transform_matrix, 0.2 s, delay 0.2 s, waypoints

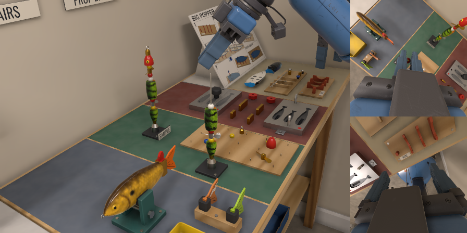R 496 32 122, 0 0 -100, 0 -100 0, 94. L 445 617 274, 40 47 -78, 77 -64 1, 12. Base. Camera -66 1063 489, 73 -51 -46, -59 -80 -6
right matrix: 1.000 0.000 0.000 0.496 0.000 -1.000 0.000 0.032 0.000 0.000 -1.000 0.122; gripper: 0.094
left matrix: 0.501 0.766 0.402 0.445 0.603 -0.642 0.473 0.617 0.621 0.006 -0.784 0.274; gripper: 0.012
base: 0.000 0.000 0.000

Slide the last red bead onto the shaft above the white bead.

left matrix: 0.502 0.766 0.400 0.430 0.603 -0.642 0.473 0.624 0.620 0.004 -0.785 0.273; gripper: 0.008
